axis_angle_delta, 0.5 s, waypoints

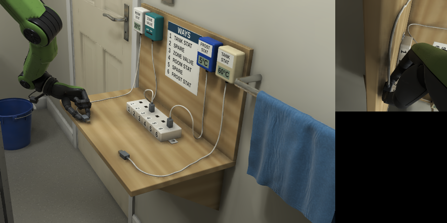R -56 -474 14, -87 19 -46, -22 -98 0, 5, tips 15 31 124, 16 59 126, 6 44 70, -10 40 62. Camera -1012 294 621, 56 -71 -43, -77 -64 6

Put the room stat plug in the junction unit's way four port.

position: 1.6 -0.7 3.2; rotation: -0.98 0.20 0.09 3.9; gripper: 0.0; thumb: 0.2 1.5 -0.5; index: 0.2 -1.3 -0.5; middle: 0.0 0.0 -0.4; ring: 0.0 0.1 -0.4
